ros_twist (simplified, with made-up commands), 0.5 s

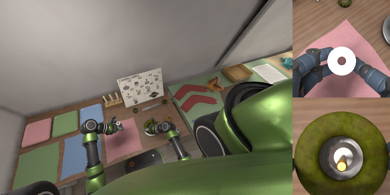R 333 -159 69, 42 0 -91, -1 -100 0, 123, tips 0 -73 145, 12 68 146, -12 67 147. L 396 83 193, 36 -35 -86, -70 -71 0, 16, tips 0 18 145, 12 -17 146, -12 -13 146. Base. Head -20 58. Camera 96 -24 969, 50 -18 -85, -34 -94 0

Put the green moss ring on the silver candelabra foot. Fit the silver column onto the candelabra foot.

right_twist: {linear: {x: 0.001, y: 0.000, z: -0.046}, angular: {x: 0.00, y: 0.00, z: 0.00}}
right_gripper: {position: 0.109}
right_thumb: {thumb_x: 0.000, thumb_y: 0.000, thumb_z: 0.000}
right_index: {index_x: 0.000, index_y: 0.000, index_z: 0.000}
right_middle: {middle_x: 0.000, middle_y: 0.000, middle_z: 0.000}
left_twist: {linear: {x: 0.000, y: 0.000, z: 0.000}, angular: {x: 0.00, y: 0.00, z: 0.00}}
left_gripper: {position: 0.002}
left_thumb: {thumb_x: 0.000, thumb_y: 0.000, thumb_z: 0.000}
left_index: {index_x: 0.000, index_y: 0.000, index_z: 0.000}
left_middle: {middle_x: 0.000, middle_y: 0.000, middle_z: 0.000}
cmd_vel: {linear: {x: 0.000, y: 0.000}, angular: {z: 0.000}}
head: {pan: 0.00, tilt: 0.00}
